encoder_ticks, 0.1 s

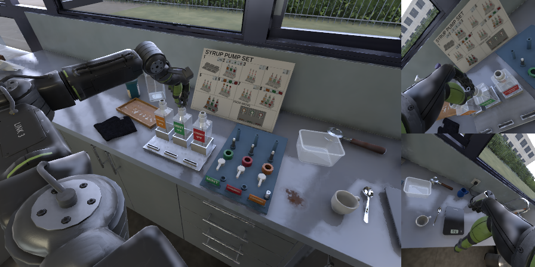R joints 98 23 -61 80 -120 100 -133, 585 -108 372, 0 0 -100, 100 0 0, 96, tips 15 -12 123, 21 106 124, 4 106 125, -13 107 122, -28 104 102. L joints 79 96 -74 100 73 -61 29, 432 562 200, 2 3 -100, -94 -34 -3, 2, tips 14 -37 124, 23 -52 125, 6 -56 125, -10 -42 56, -22 -42 51. Torso joints 451. Base. Head 48 41. Camera 79 66 579, 50 56 -66, 74 -67 0
3159,2308,1356,2955,684,3186,537,96,15,-12,123,21,106,124,4,106,125,-13,107,122,-28,104,102,2949,3136,1207,3191,2876,1360,2379,2,14,-37,124,23,-52,125,6,-56,125,-10,-42,56,-22,-42,51,451,0,0,2048,2595,2512

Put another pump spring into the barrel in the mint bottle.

3159,2308,1356,2955,684,3186,537,96,15,-12,123,21,106,124,4,106,125,-13,107,122,-28,104,102,2949,3136,1207,3191,2876,1359,2379,6,14,-34,124,23,-55,125,6,-59,125,-10,-43,56,-21,-41,51,451,0,0,2048,2595,2512
